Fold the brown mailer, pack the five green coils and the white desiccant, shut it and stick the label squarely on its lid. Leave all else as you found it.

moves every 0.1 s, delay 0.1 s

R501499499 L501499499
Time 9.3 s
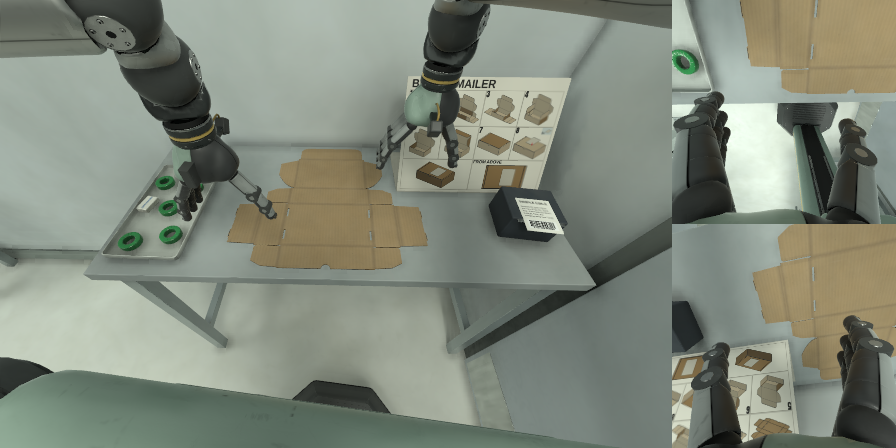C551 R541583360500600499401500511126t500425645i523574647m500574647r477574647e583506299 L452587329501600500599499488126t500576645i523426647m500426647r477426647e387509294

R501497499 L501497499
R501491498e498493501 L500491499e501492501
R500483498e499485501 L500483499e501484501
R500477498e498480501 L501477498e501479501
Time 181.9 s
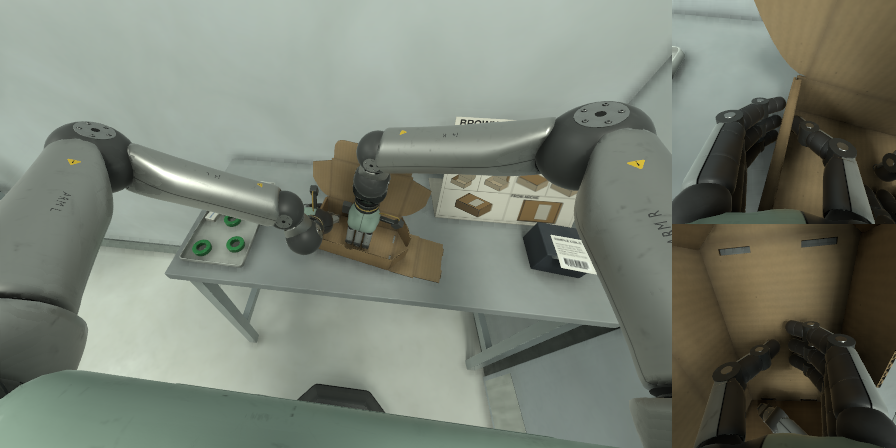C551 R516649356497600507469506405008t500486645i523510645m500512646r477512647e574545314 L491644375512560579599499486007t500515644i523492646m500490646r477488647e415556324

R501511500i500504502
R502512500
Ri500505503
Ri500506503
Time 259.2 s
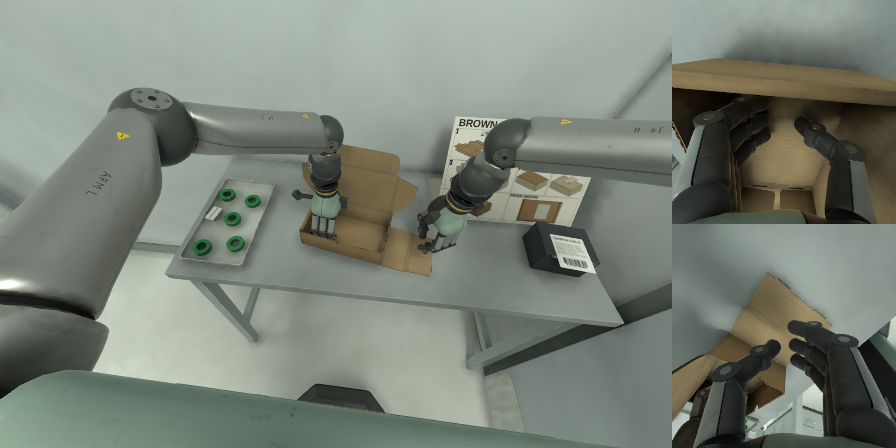C551 R558635346483598509548516414009t500486644i523513646m500513646r477514646e619534290 L496649367503600498531501595029t500521643i523475645m500474645r477477646e439547330

R512504498506474502500t500496502i500502501m500501501r500501501
R512504498506474502500t500493503
R512505497507474502500
R512506497507475502500i500501500m500501500
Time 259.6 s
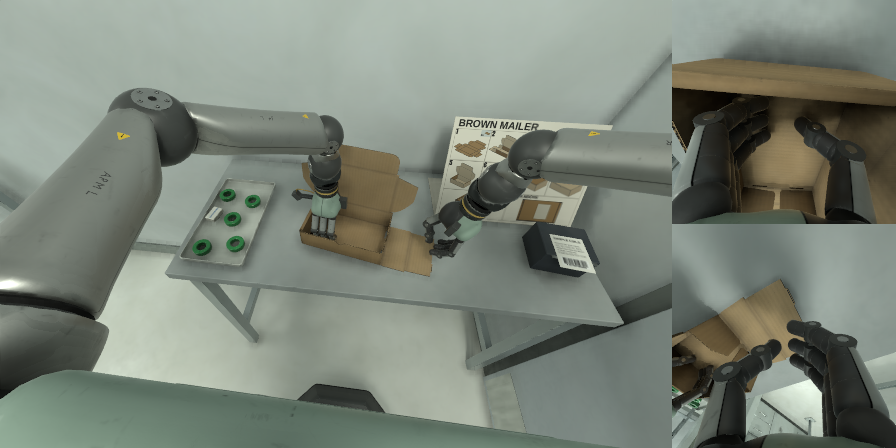C551 R564637345476596510577526441010t500486645i523514647m500513647r477514647e625535284 L496649367503600498531501595029t500521643i523475645m500474645r477477646e439547330

R512510497506476501500e511512490
R508518498504483501500e505516497
R504524500502491501500e501516502
R501521500e499512504
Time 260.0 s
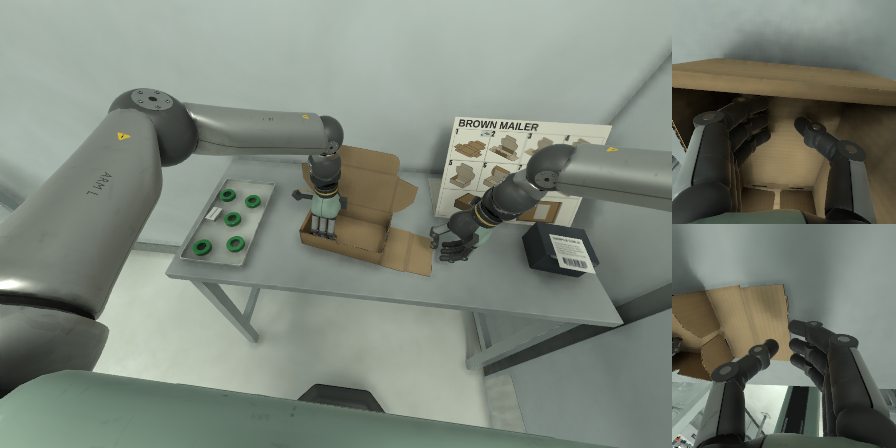C551 R568643343470595510590531468012t500485645i523514647m500514647r477514647e627540282 L496649367503600498531501595029t500521643i523475645m500474645r477477646e438547330

R499513500
R499510500
R499509500
R499506501
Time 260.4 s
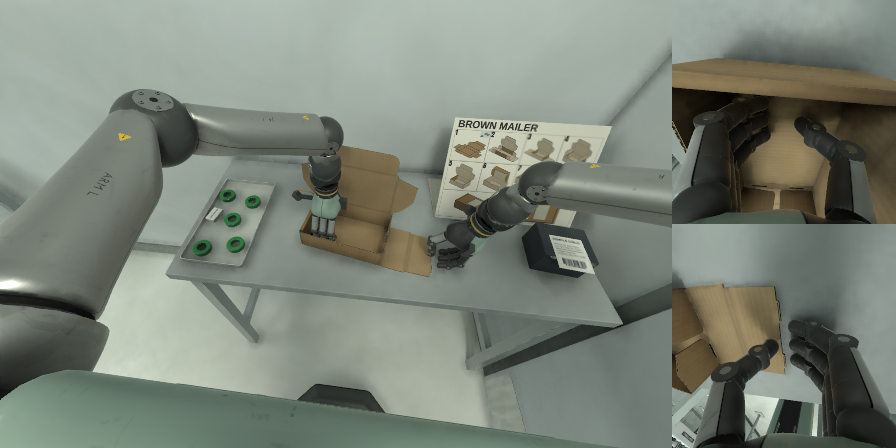C551 R568650344470595510590532470011t500485645i523513646m500513646r477513646e627543283 L496650367503600498531501595029t500521643i523475645m500474645r477477646e439548330

R499505500
Ri500502501m500502501
Rr500503501
Rm500503501r500504501
R495504502i500503502m500504502r500504502
